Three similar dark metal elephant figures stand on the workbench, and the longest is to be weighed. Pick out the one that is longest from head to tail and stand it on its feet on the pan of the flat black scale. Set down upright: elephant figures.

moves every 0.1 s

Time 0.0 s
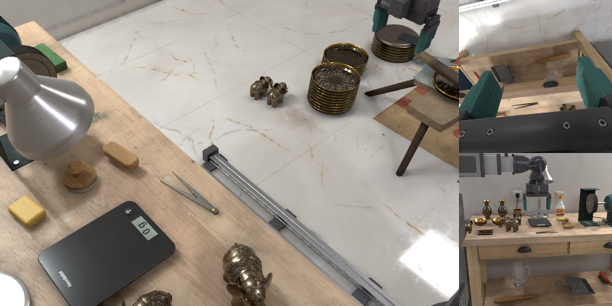C545 R589642475500600500566500425094e607593458

hold
R495500494501504499500
R488500484501509498500
R478500471502516497500
R470500460503522496500
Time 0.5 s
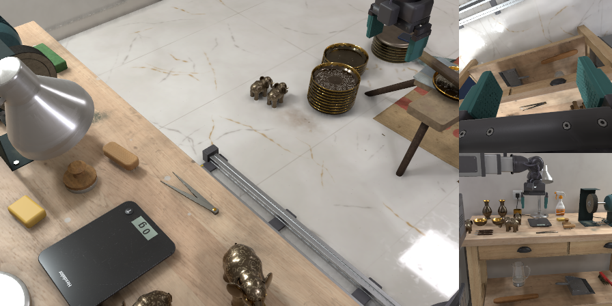C545 R582642466504600502552500414094e602593452

R465499454503526495500
R465499452502527494500
R464499451501527494500
R464499451500527494500
R464498451500527494500
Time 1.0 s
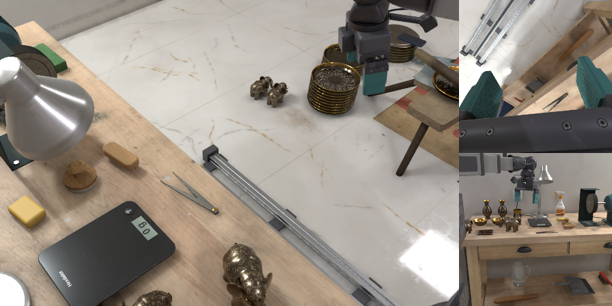C545 R563641440516599501504500400094e581593432

R464498451499527494500
R464498451498527494500
R464497451498527494500
R463497449497527494500
R463497449496527494500
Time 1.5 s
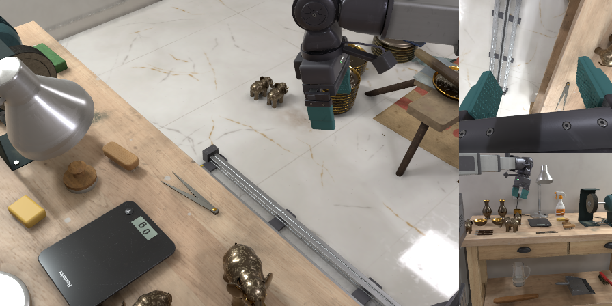C545 R546640417525596490460501408094e558593416

R462497449495527494500
R462497450495527495500
R462496449495528496500
R462495449494528496500
R462495450493527496500
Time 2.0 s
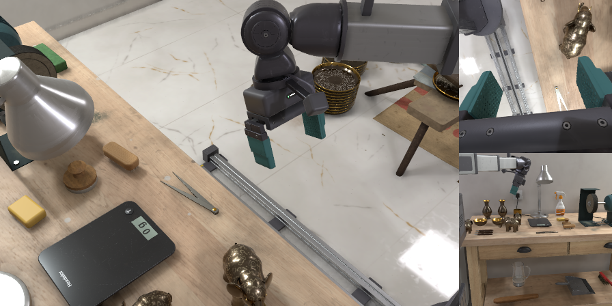C545 R524638387523592468418501443094e539593402

R460495449493527497500
R465496456494524498500
R474496466495519499500
R484497479496512500500
R493498492
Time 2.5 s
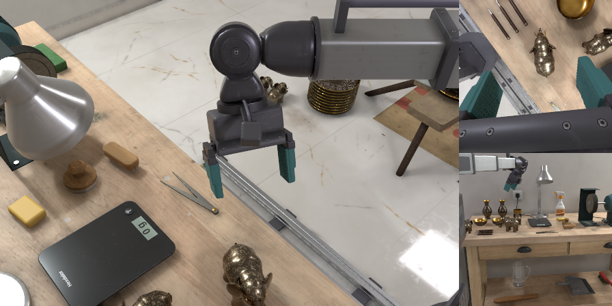C545 R510636369513588455404501473094e528593391

R498499499
hold
hold
R500502500
R500506500e500506500
R500512500e500512500
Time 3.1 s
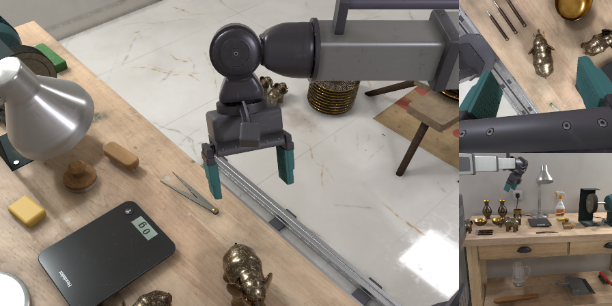C545 R509637369512588455404500473094e528594391

R500519500e500518500
R500525500e500522499
R500529500e500523497
R500528500e500523498
R500528500e500522499
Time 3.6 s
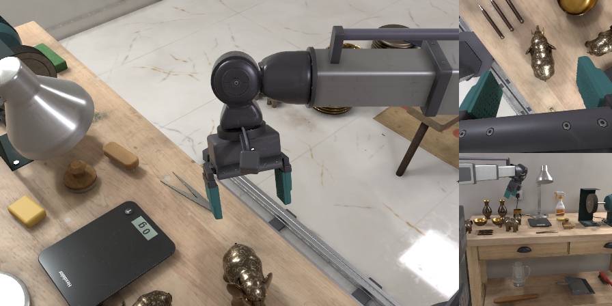C545 R510649369512589456404500473094e529606391

R500528501e500522499
R500528500e500522500
R500528500e500522499
R500527500e500522500
R500527500e500522500
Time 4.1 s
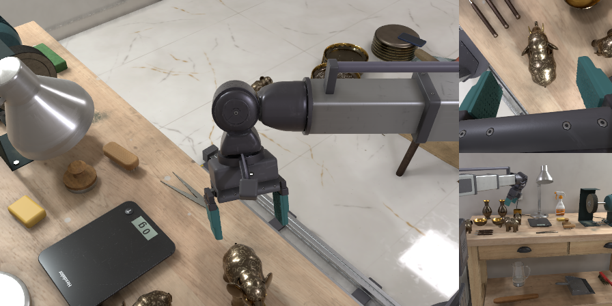C545 R510662369512589456404500473094e529618391

R500528500e500522500
R500528500e500522500
R500527500e500522500
R500525500e499522501
R500521500e499522502
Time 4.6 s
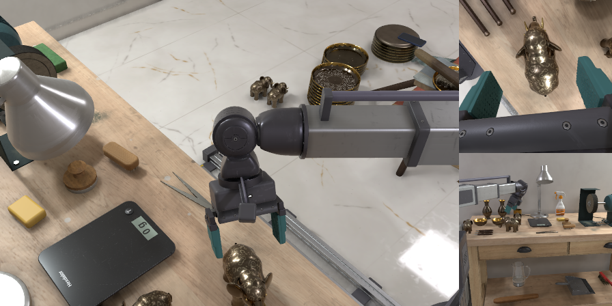C545 R510674369512589456404500473094e529631391

R500514500e499515502
hold
hold
hold
hold
R500501500
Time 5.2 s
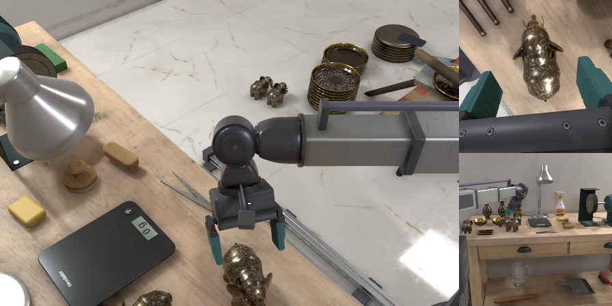C545 R510678369512588455404500473094e528635391

R500505500e500505500
R500512500e500512500
R500520500e500518499
R500526500e500522498
R500530500e500523497
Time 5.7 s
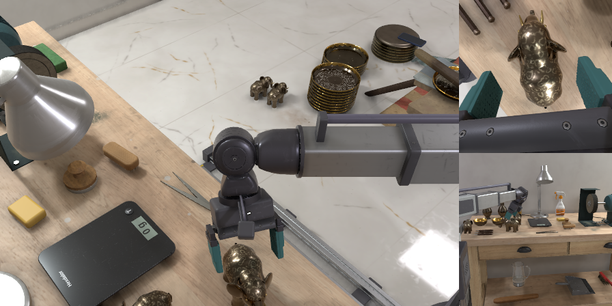C545 R510685369512589455404500473094e528642391

R500529500e500522498
R500528500e500522499
R500527501e500522500
R500523501e499522501
R500517500e499518502
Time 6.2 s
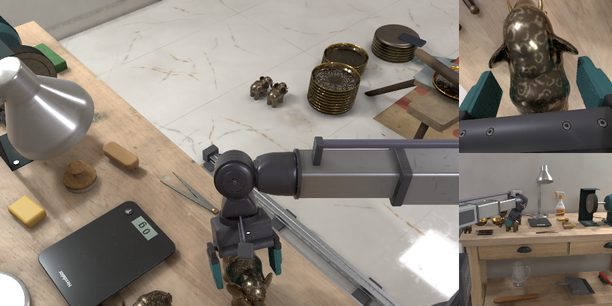C545 R510698369512589455404500473094e528654391

hold
hold
hold
hold
hold
R499500497500500500460
